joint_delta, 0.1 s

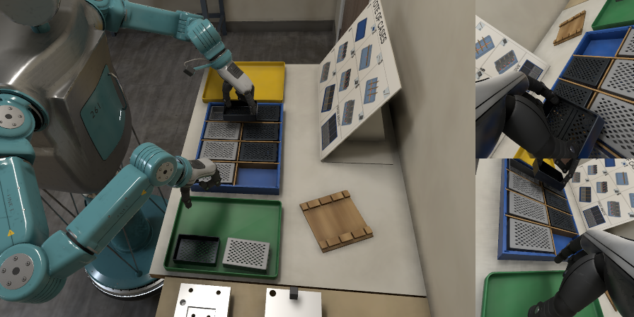R joints 62 62 -53 125 73 -68 7, 444 -210 79, -2 -6 -100, 65 76 -6, 52, tips 15 2 124, 15 93 125, 6 44 74. L joints 63 31 -54 116 42 -88 41, 506 86 85, 0 0 -100, -91 41 0, 42, tips 17 -5 124, 22 -89 127, 6 -36 73. Torso joints 267. Base. Camera 647 -716 826, -13 63 -76, 99 11 -8

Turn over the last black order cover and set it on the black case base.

R457592526514503561533501t501499500i500501500m500500499 L540407458416474503511508t499506499i500495499m500500500 B500500500
